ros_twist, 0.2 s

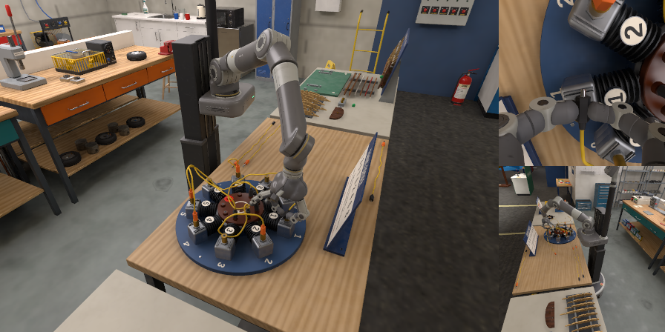R 467 -537 948, -6 -2 -100, -92 38 4, 8, tips 0 -16 156, 30 118 161, 0 16 159, -30 95 176. Base. Camera 571 -1275 1644, -25 79 -56, 96 29 0

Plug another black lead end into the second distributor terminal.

twist: {linear: {x: 0.000, y: -0.001, z: 0.006}, angular: {x: 0.00, y: 0.00, z: 0.00}}
gripper: {position: 0.000}
thumb: {thumb_x: 0.000, thumb_y: 0.000, thumb_z: 0.000}
index: {index_x: 0.000, index_y: 0.007, index_z: -0.003}
middle: {middle_x: 0.000, middle_y: 0.000, middle_z: 0.000}
ring: {ring_x: 0.000, ring_y: 0.000, ring_z: 0.000}
cmd_vel: {linear: {x: 0.000, y: 0.000}, angular: {z: 0.00}}
